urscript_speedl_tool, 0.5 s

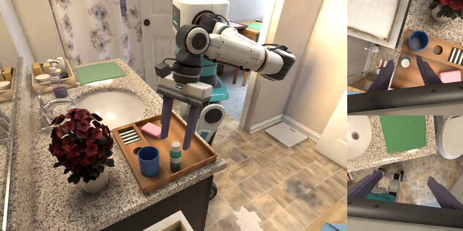R -265 194 1246, 0 100 0, -16 0 99, 128. L 5 382 432, -14 97 -20, -82 0 57, 62. Base. Camera 514, 0 57 82, 100 0 0

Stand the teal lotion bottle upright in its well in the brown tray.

speedl(in_tool([0.000, 0.000, 0.000, 0.00, 0.00, 0.00]), a=5) # right
rq_move(0) # right
speedl(in_tool([-0.030, 0.000, 0.116, 0.00, -0.01, 0.00]), a=5) # left
rq_move(203) # left
set_base([0.000, 0.000, 0.000])
